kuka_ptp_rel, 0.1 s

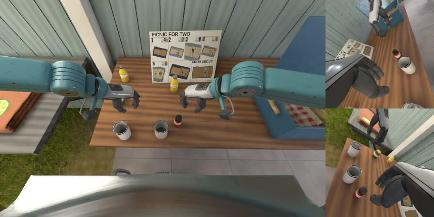R joints 74 53 -83 129 59 -56 25, 384 -113 213, 0 0 -100, 58 81 0, 29, tips 15 25 124, 21 69 126, 4 69 125. L joints 109 53 -124 130 61 -34 34, 382 131 215, 0 0 -100, -56 83 0, 28, tips 15 -25 124, 21 -68 125, 4 -69 125. Torso joints 386. Base. Head 0 57. Camera 113 -2 628, 54 0 -84, 0 -100 0

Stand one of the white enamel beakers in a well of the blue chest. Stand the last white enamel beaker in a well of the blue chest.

R: PTP_REL {A1 -2.21, A2 -3.84, A3 -0.76, A4 -0.95, A5 -4.87, A6 -1.15, A7 3.82}
R: GRIP(58.1)
R: SET_thumb({thumb_x 0.0, thumb_y -5.8, thumb_z 0.1})
R: SET_index({index_x 0.0, index_y 5.7, index_z 0.0})
R: SET_middle({middle_x 0.0, middle_y 5.9, middle_z 0.0})
L: PTP_REL {A1 -2.55, A2 2.54, A3 -0.38, A4 0.19, A5 -1.81, A6 0.99, A7 -2.45}
L: GRIP(57.4)
L: SET_thumb({thumb_x 0.0, thumb_y 5.7, thumb_z 0.0})
L: SET_index({index_x 0.0, index_y -5.7, index_z 0.0})
L: SET_middle({middle_x 0.0, middle_y -5.7, middle_z 0.0})
